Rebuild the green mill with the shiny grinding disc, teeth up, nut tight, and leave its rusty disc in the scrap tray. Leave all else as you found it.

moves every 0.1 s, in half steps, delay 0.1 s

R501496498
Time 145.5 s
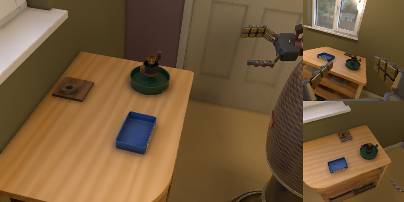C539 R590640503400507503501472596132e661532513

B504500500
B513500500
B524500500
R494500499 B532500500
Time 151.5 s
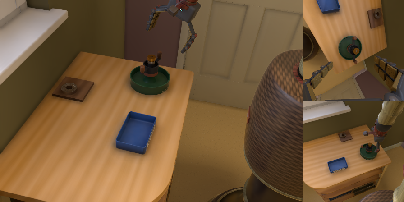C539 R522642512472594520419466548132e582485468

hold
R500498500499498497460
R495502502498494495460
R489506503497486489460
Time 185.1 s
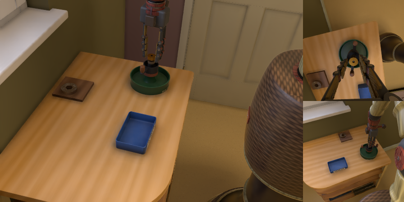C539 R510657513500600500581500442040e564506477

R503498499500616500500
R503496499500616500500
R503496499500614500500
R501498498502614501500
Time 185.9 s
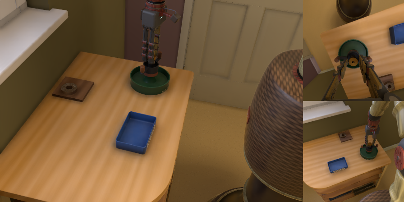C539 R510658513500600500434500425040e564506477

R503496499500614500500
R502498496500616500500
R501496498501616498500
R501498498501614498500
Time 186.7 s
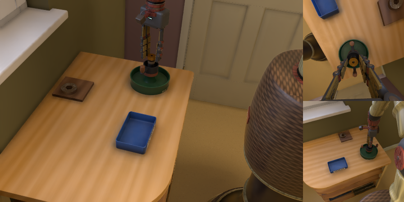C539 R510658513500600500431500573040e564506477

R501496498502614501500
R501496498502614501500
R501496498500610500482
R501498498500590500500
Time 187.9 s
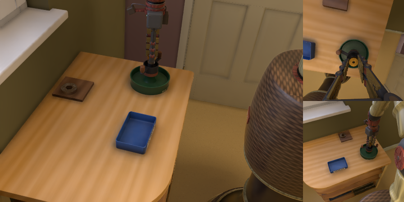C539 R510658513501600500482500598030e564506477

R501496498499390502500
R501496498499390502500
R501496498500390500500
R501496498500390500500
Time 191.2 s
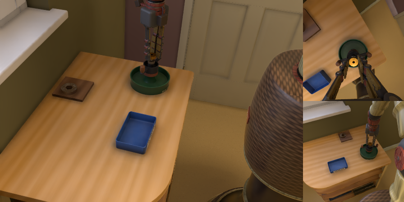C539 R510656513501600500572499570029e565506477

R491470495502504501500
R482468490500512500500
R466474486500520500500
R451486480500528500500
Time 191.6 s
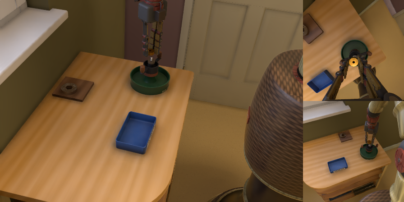C539 R506651512501600500577499564029e565504475

R442496477500534500500
R438500475500536500500
R438500475501536503500
R438500475501538503500
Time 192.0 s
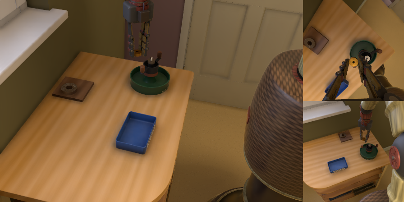C539 R493651507501600500591499542029e558507472

R438502475501538503500
R440504476500536500500
R450516479500530500500
R461530483499524502500
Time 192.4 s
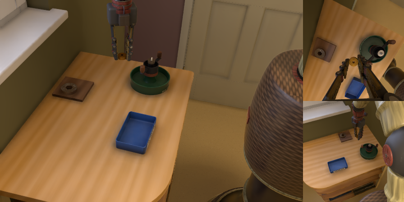C539 R481653502501600500598499518029e551513470

R478554490501516503500
R490568497
R501582498
R503584499
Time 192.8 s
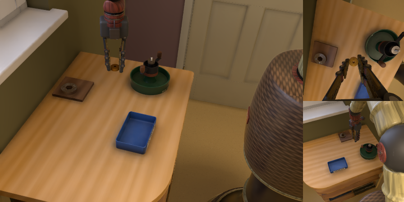C539 R477668501501600500599499511029e545523471

R504580500
R503570499
R503554499
R503538499
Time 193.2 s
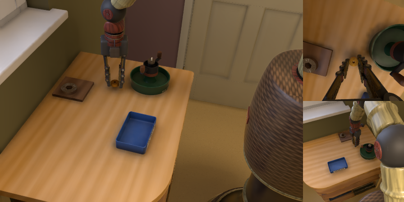C539 R477684501501600500599499511029e540534473

R503518499
R504508500
hold
hold
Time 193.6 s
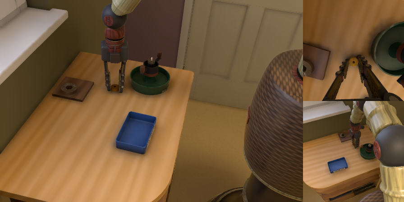C539 R477686501500600500599500511029e539536473

R503500499
R503496499500500500512
hold
hold
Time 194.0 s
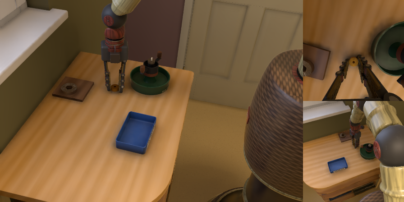C539 R477686501500600500599500511029e539536473

hold
hold
hold
R503492499
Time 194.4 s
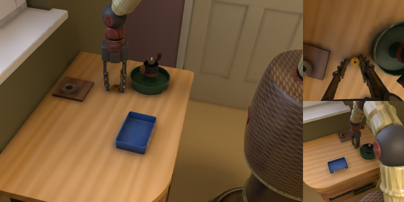C539 R477686501500600500599500511042e539536473

R503484499
R502470501
R502448501
R503428499
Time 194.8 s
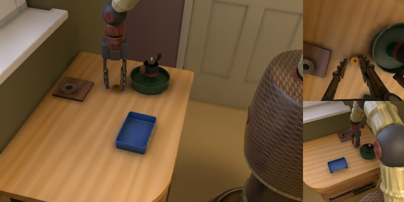C539 R477681501500600500599500511042e541532473

R500410500
R503404499
R504408502499504497500
R511418504499508497531
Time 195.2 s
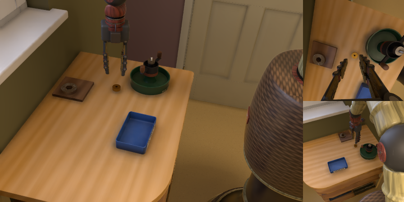C539 R478662501500600500599500510042e547519470

R525440509500514500500
R542462514500522500500
R556482519498530499500
R561492522498534499500
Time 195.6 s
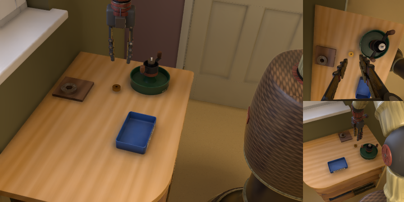C539 R485653504500600500600500495042e554511471

R564498524500536500500
R565498522501536498500
R565496522501536498500
R564496521501536498500
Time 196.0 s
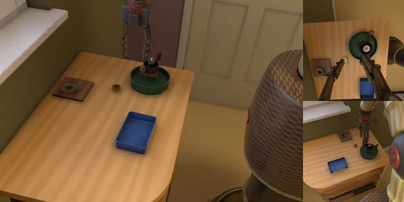C539 R498653509500600500595500469073e560507473

R559498521500534500500
R552498517500530500500
R539498512500522500500
R526498507501514498500
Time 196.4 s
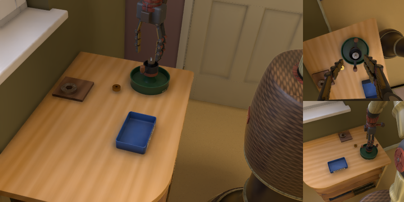C539 R509654513500600500586500449073e566504476

R511496504
hold
hold
hold
hold
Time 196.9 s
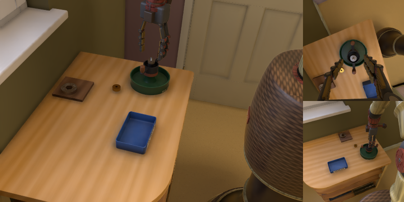C539 R510654513500600500585500447073e566504476

R502504496
R501514498
R501530498
R501542498
R503550499
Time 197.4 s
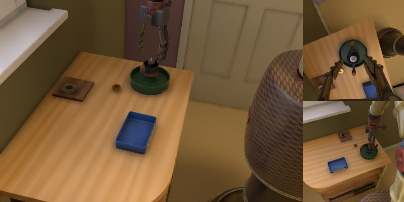C539 R510657513500600500585500447073e565506477

R503548499
R504536497
R502520496499500502477
R501506498
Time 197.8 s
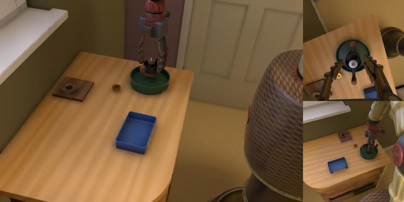C539 R510667513501600500585499447073e561513479

hold
hold
hold
hold
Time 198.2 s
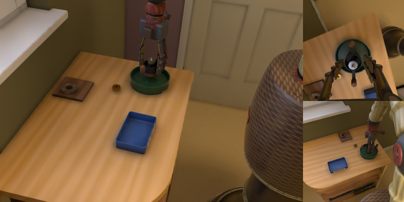C539 R510669513500600500585500447063e561513480

hold
hold
hold
R501492498501500498492
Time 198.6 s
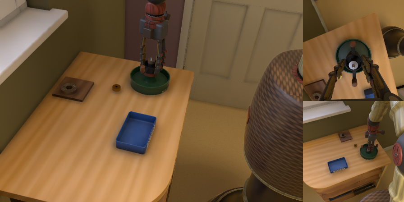C539 R510669513500600500585500447056e561513480

R501486498
R501474498
R503460499
R503446499
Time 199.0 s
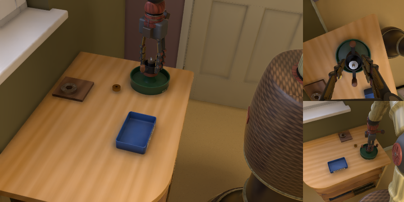C539 R510666513501600500585499447056e562511479

R501438498
R498436499
R494440503
R481450510
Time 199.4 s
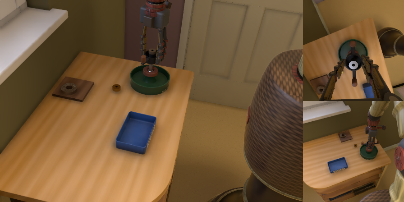C539 R510655513500600500585500447056e566504476

R470464518
R453480527
R440492535
R431502540
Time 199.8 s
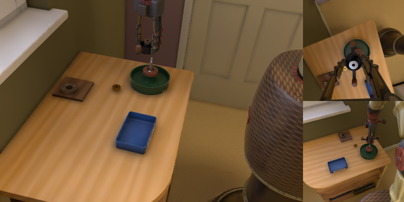C539 R502649518501600500585499447056e562507478

R427506542
R430510541
R432514541
R443524533
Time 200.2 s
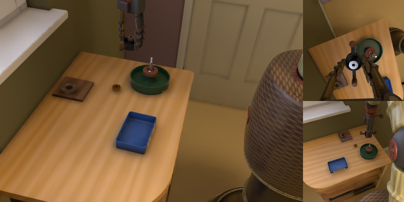C539 R487652527501600499585498447056e553518483

R457538524
R474554515
R486566508
R496576503
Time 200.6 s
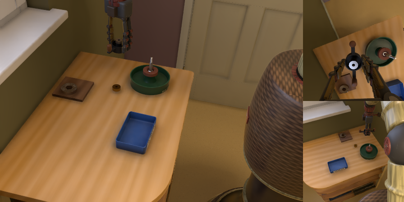C539 R478663532501600500585499447056e547530487

R501576498
R505570496
R505558496
R504540497
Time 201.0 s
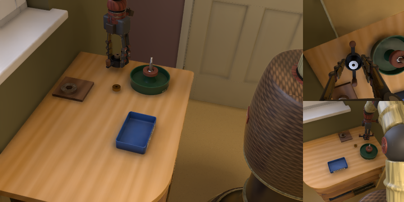C539 R477679532501600500585499447056e544541489

R504524497
R501508498
R501502498
hold
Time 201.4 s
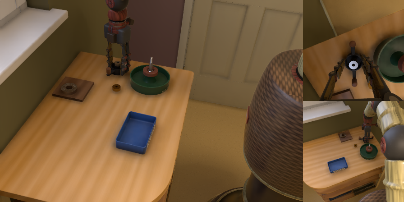C539 R478685532500600500585500447056e543544490

hold
R501496498
R501496498500500500513
hold
hold
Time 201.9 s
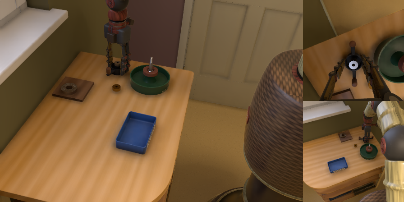C539 R478685532500600500585500447056e543544490

hold
hold
hold
hold
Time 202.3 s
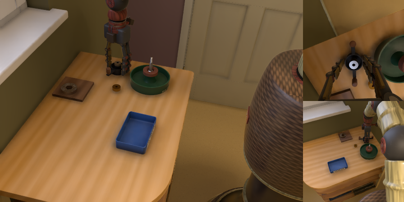C539 R478685532500600500585500447069e543544490

hold
R502494496
R502486496
R501470498
R501444498
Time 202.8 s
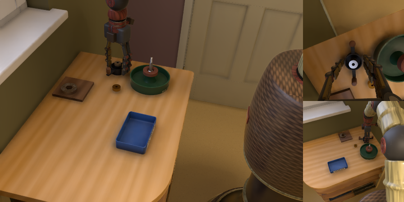C539 R478682532500600500585500447069e543542489

R501422498
R501406498
R504400497500502500500
R511408492500506500500
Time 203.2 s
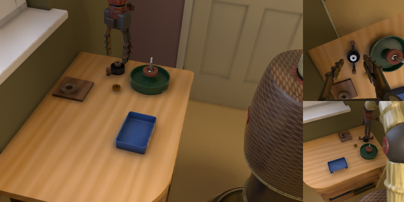C539 R478665532500600500585501447069e547530487

R523424487498512499500
R540452476498520499500
R555474466501528498500
R567490457501534498500
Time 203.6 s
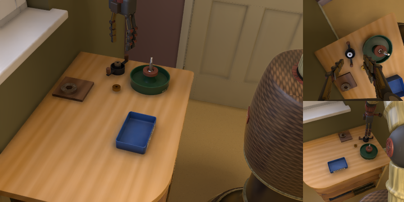C539 R485654528500600500576500436069e554518483

R570494456500536500500
R574498456498538499500
R574498456498538499500
R568498459499536497500
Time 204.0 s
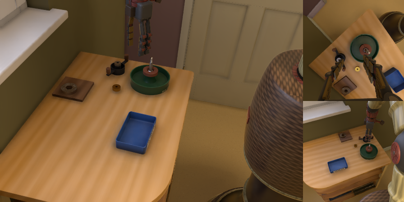C539 R500654519499600500556500417069e561509479

R559498464499532497500
R545498472498522499500
R528498481500514500500
R514498492
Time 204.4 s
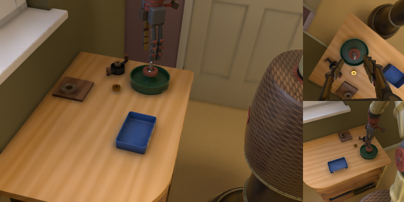C539 R510654513500600500541500409069e566504476

hold
hold
hold
hold
